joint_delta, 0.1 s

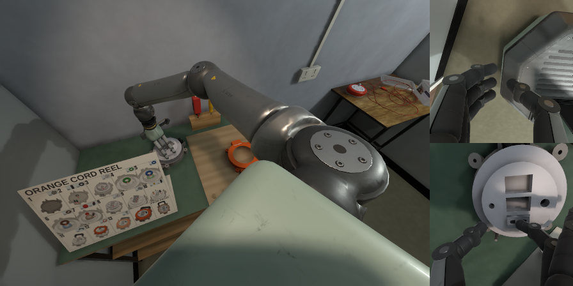R joints 87 20 -113 58 -64 8 -54, 665 -205 891, 6 1 -100, -99 -8 -6, 42, tips 0 -31 145, 23 97 134, 0 29 147, -23 97 133. L joints 19 25 -127 49 0 -18 -146, 121 284 435, 1 -1 -100, 1 -100 1, 13, tips 0 17 145, 23 -15 147, 0 -15 147, -23 -15 147. Torso joints 818. Base. Head -46 52. Camera 107 -53 1538, 43 -44 -79, -72 -70 0

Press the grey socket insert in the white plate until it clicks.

R490496498492511495499500t500499500i500503497m500500500r500505496 L501500500500499500500501t500500500i500499500m500499500r500499500 B500500500
